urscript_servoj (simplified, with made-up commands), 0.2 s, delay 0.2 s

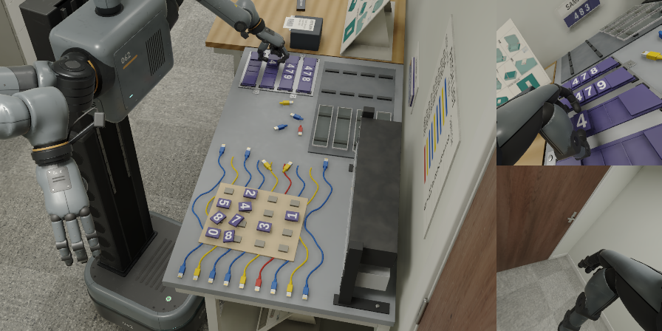R joints 83 144 -68 113 -84 76 -142, 358 -519 482, 0 0 -100, 71 -71 0, 96, tips 17 -13 122, 29 106 123, 6 107 125, -18 107 121. L joints -64 59 18 103 70 -15 6, 200 634 21, 3 -6 -100, -91 -42 0, 19, tips 17 -22 108, 26 -70 109, 6 -45 64, -13 -42 57. Torso joints 731. Base. Camera 902 -933 1296, -31 61 -73, 89 45 -1
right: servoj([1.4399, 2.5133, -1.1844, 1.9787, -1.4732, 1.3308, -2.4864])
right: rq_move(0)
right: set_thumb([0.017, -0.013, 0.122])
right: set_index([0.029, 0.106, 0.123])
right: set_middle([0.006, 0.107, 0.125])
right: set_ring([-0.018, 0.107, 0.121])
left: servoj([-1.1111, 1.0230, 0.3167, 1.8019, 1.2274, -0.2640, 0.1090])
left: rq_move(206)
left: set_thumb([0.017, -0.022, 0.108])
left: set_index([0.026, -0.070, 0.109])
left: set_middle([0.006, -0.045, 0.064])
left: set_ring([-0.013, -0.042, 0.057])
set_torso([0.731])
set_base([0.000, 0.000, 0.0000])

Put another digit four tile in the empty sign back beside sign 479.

right: servoj([1.4395, 2.5141, -1.1875, 1.9816, -1.4746, 1.3273, -2.4846])
left: servoj([-1.0737, 1.0089, 0.3207, 1.7686, 1.3476, -0.2948, -0.0226])
left: rq_move(246)
left: set_thumb([0.018, -0.029, 0.106])
left: set_index([0.026, -0.064, 0.107])
left: set_ring([-0.013, -0.041, 0.057])
set_torso([0.732])
set_base([0.000, 0.000, 0.0002])
